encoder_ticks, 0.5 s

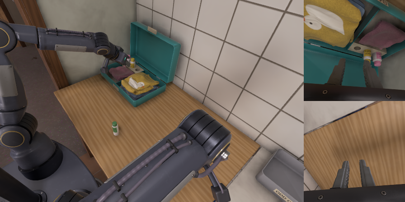R joints -21 -12 -26 97 -22 77 -74, 365 -362 211, 26 3 -97, -90 38 -23, 20. L joints -25 21 -14 91 -47 41 50, 597 215 167, 62 17 -76, -27 96 0, 34. Torso joints 405. Base. Camera 125 -417 670, 52 48 -71, 70 -72 3
1810,1915,1753,3153,1801,2923,1206,20,1764,2288,1885,3088,1519,2519,2615,34,405,0,0,2048

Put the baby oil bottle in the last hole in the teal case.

1810,1916,1753,3152,1801,2923,1206,20,1729,2155,1939,3260,1535,2473,2524,34,405,0,0,2048
